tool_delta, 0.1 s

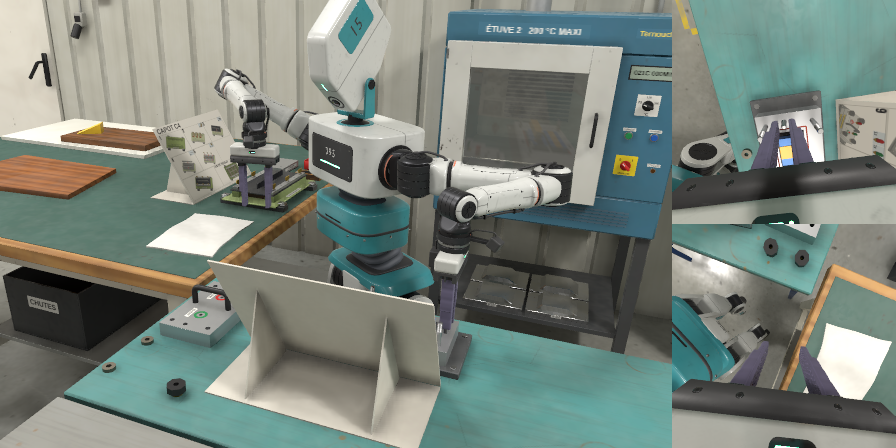R -218 556 1568, 0 100 0, -98 0 19, 57. L 244 641 1077, 0 100 -1, -37 0 -93, 19. Base. Camera 1622, 1 37 93, 100 -1 0

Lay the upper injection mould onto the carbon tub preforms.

R500500500 L477500476500500500500 B500500500
